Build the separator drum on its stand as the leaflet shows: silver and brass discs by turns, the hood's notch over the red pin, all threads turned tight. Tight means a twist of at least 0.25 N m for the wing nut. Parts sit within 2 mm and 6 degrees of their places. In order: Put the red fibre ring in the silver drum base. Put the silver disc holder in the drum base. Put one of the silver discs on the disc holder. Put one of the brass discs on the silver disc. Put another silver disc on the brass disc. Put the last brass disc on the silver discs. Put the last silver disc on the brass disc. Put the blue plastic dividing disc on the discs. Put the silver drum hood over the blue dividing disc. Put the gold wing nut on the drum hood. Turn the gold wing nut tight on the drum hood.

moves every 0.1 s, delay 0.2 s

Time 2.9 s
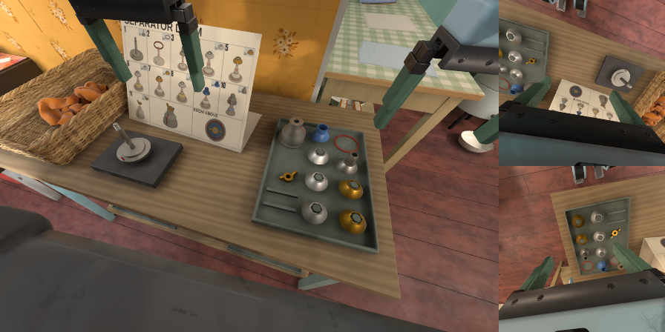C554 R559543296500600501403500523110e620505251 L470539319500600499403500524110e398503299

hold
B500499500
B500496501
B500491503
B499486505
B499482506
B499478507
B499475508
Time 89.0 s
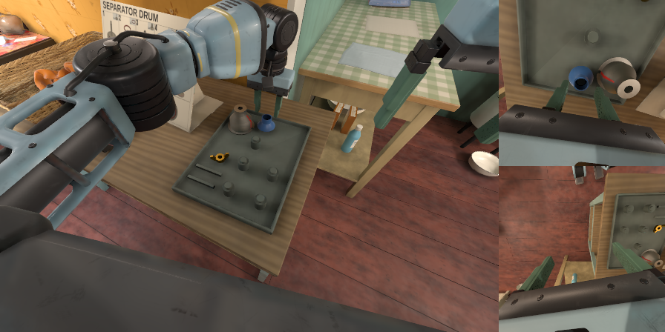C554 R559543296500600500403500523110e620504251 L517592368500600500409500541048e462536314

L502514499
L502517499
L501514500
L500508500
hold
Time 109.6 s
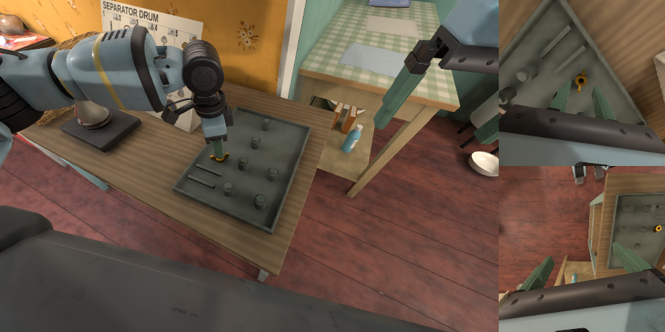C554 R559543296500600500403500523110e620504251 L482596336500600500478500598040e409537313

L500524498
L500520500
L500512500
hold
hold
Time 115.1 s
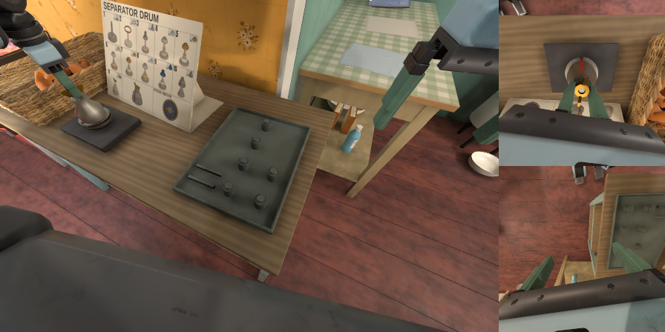C554 R559543297500600501403500523110e620505251 L382577372500600500425500566025e381532296

L500502500500547500500
L500502500500556500500
L501502500499557500500e500499501
L501502500499557500500
L501502500499553500500
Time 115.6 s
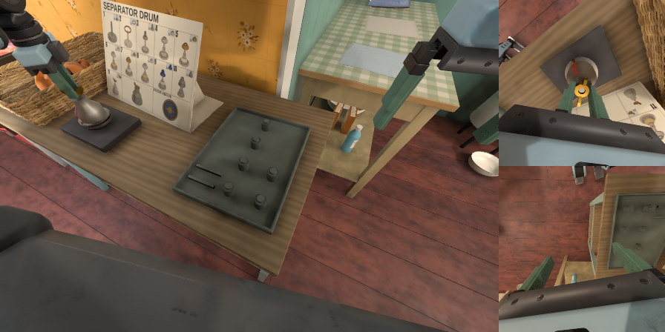C554 R559543297500600500403500523110e620505251 L382577372500600500489500599025e381532296

L500502500500535500500
hold
hold
hold
L500500500
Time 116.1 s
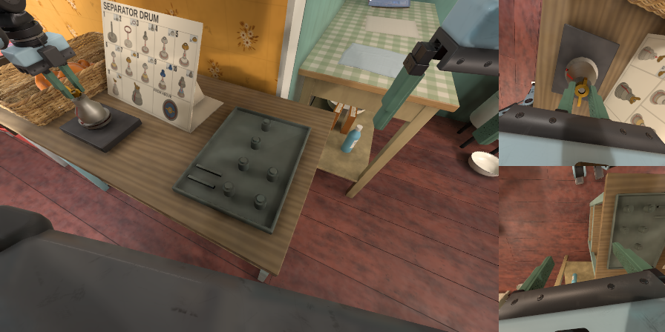C554 R559543297500600500403500523110e620505251 L382577372501600500539499592025e381532295

hold
hold
hold
L500500500500500500525
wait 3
L504501496500499500500
L513502485500495500500
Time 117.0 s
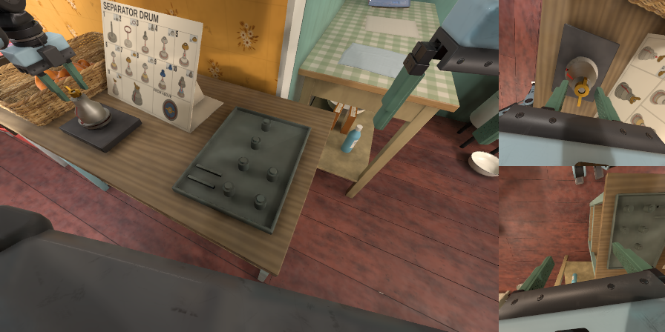C554 R559543297500600500403500523110e620505251 L382577372501600501539499592050e381532295

L516502476500490500500
L510501473499489500500
L500500475499489500500
L487500480499489500500
L477500487500488499500
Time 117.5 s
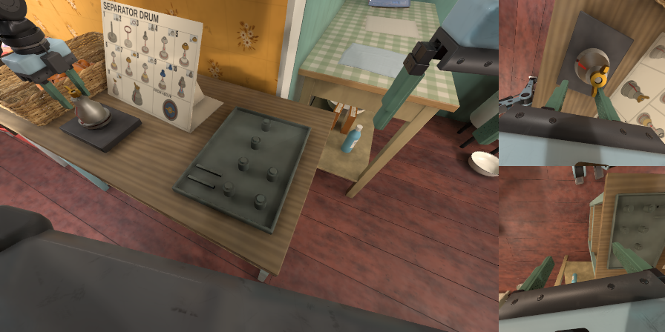C554 R559543297500600500403500523110e620505251 L387577362500600500527500596050e372534286

L473500496500488499500
L474500507499488500500
L481500517499488501500
L493501523500489501500
L508501525501489500500
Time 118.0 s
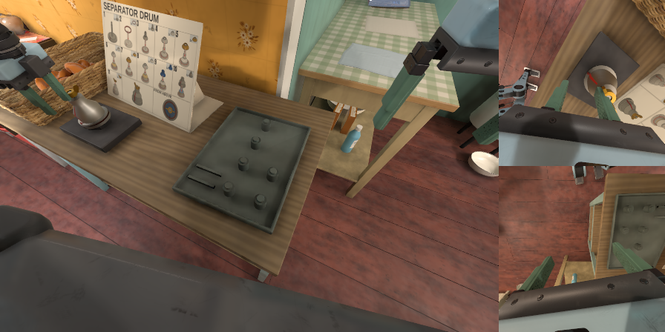C554 R559543297500600501403500523110e620505251 L376577360501600500505500600050e372534286

Re500500500 L519500522501489500500e518495520
L529500515500489500500e514495514
L533499506500489500500
L533500496501489500500
L525500486501489500500
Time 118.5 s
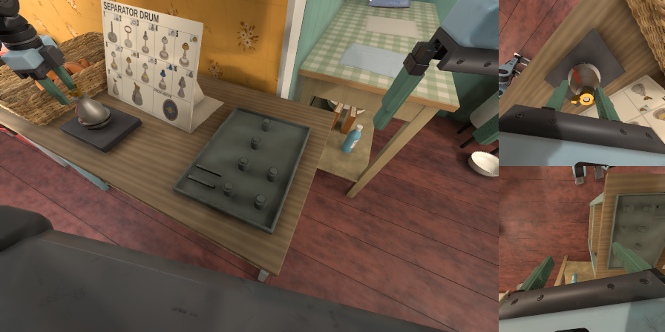C554 R559543297500600501403500523110e620505251 L383578370500600500484500599050e380533294

L513500478500489500500
L501500476499489499500
L488500478499489499500
L479500484500489500500
L474500493500489500500
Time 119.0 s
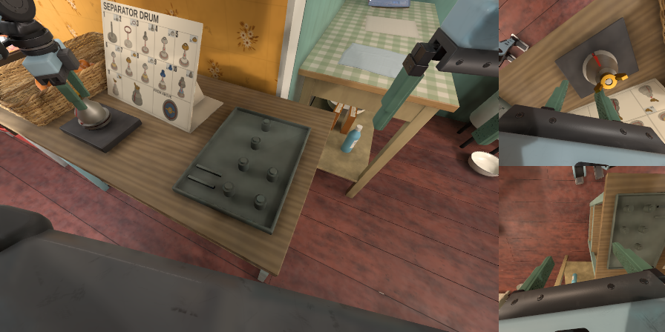C554 R559543297500600500403500523110e620505251 L391578362500600501466499594050e374534288

L475501504499489500500
L481501515499489500500
L492500524500489500500
Re500501500 L504500528501488501500e522494525
L515500528501488501500
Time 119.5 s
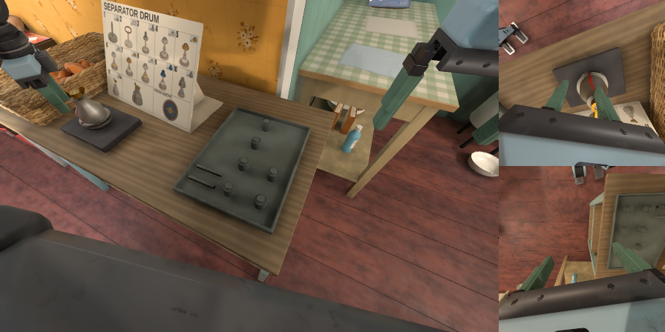C554 R559543297500600501403500523110e620505251 L380578363501600500446501584049e374535289

L524499522501489500500
L529499513501489500500
L529500501500489500500
L525501490500489500500
L514501480500489500500
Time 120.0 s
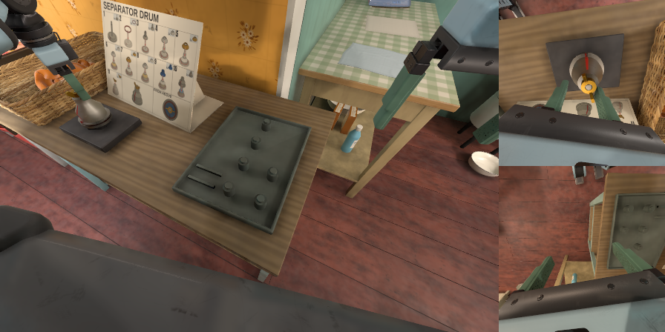C554 R559543297500600500403500523110e620504251 L390577373500600500429500570050e382533297

L502500475500489500500
L490500475500489499500
L482500481500489499500
L476500490499489500500
L476500502499489500500e498496498
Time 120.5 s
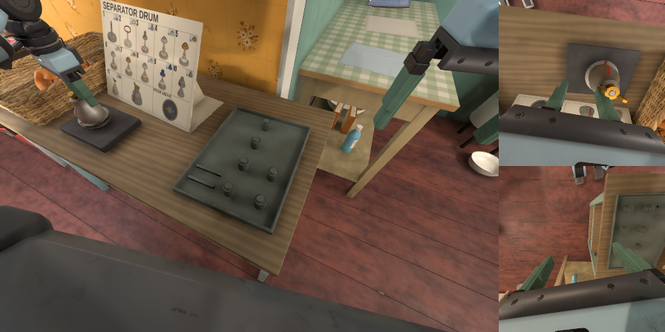C554 R559543297500600500403500523110e620504251 L392578362500600501416499554050e373535287

L480500515500489500500
L488500525500489500500
L498500531500488500500
L509500531500488501500
L519500526501489501500
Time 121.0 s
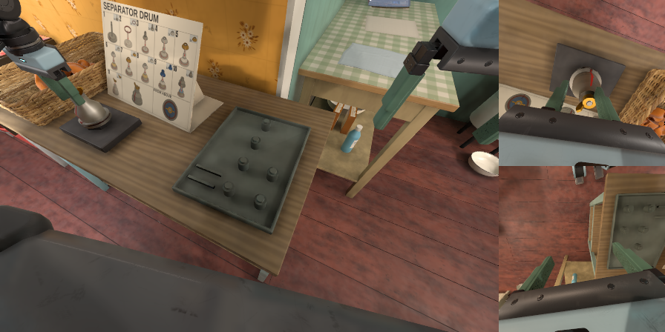C554 R559543297500600501403500523110e620505251 L383578368501600500407501536049e380533294

L525500517501490501500
L525500504501489500500
L522500492501489500500
L516500481500489500500
L506500474500489500500
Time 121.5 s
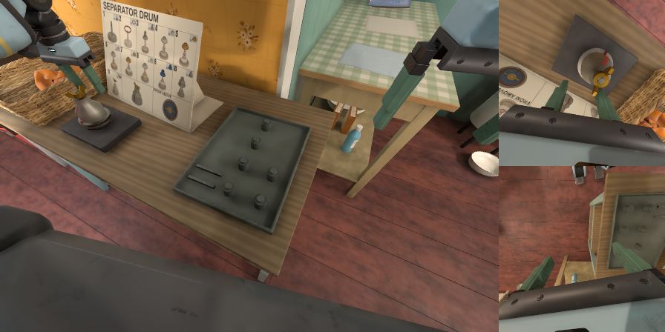C554 R559543297500600500403500523110e620505251 L393578376500600500401500515050e386533300

L495500474500489499500
L485500479500489499500e480499480
L478500489499489499500
L475500502499488500500
L476501515500488500500
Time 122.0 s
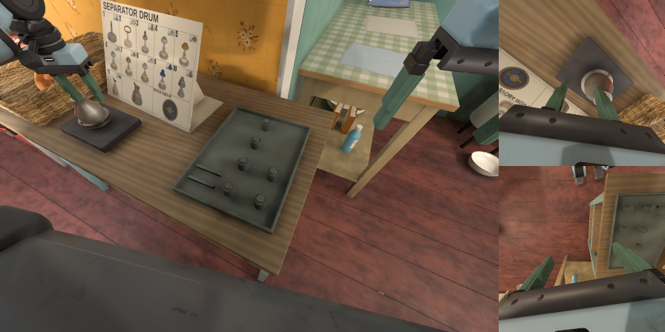C554 R559543297500600500403500523110e620505251 L392578365500600501400500495049e376534290

L481500524500489501500
L490500531500489501500
L497500526500490501500
L498500506
L496500488
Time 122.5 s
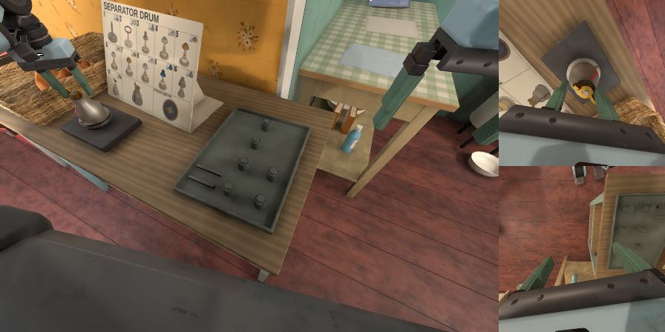C554 R559543297500600501403500523110e620505251 L383578376500600500404500473050e387533301

L496500484501500500500
L499500489
L501500496
hold
hold
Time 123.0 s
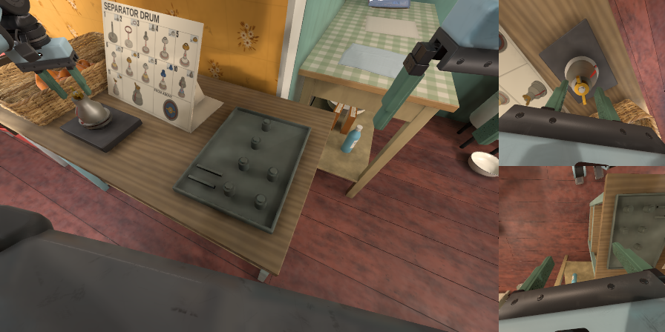C554 R559543297500600501403500523110e620505251 L382578372500600500404500471050e381534296

hold
L500500499500500500478
hold
L500500500
hold
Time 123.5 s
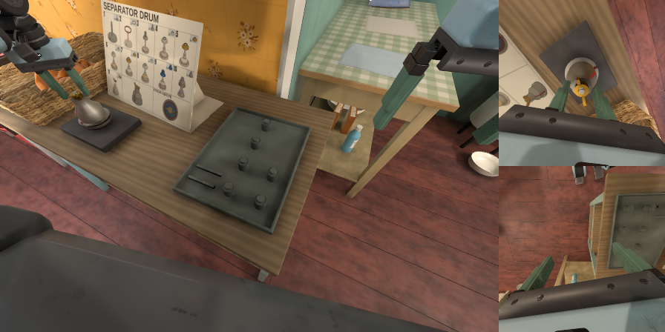C554 R559543297500600500403500523110e620505251 L382578371500600500404500471028e381534295

L500500501500509500500
L500500500500530500500
L500500500500548500500e499498500
L500500500499556500500
L500500500499557500500
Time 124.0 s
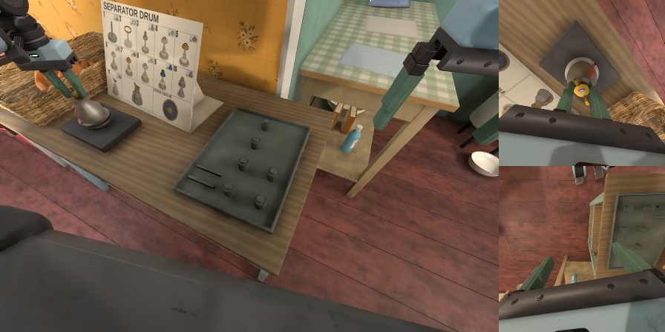C554 R559543297500600500403500523110e620505251 L382578372500600501400500510028e380533295

L500500500500556500500
L500500500500552500500e499498499
L500500500500541500500
L500500500500532500500
L500500500500527500500
